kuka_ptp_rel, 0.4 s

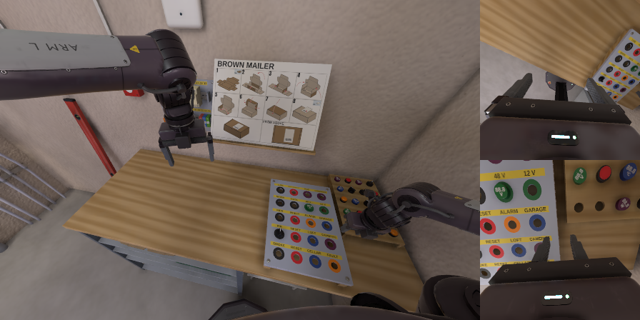R joints 62 104 -92 118 -52 -13 -59, 312 -474 126, 16 -6 -99, -36 -93 0, 40. L joints 131 14 -120 86 -75 41 157, 513 65 401, 0 0 -100, 0 -100 0, 110. Torso joints 872. Base. Camera 136 -18 738, 71 -13 -69, -18 -98 0

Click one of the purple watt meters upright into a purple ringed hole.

R: PTP_REL {A1 -2.94, A2 1.42, A3 -0.28, A4 -14.59, A5 5.00, A6 10.63, A7 -14.57}
L: PTP_REL {A1 0.01, A2 -0.02, A3 -0.05, A4 -0.09, A5 -0.01, A6 0.06, A7 -0.09}
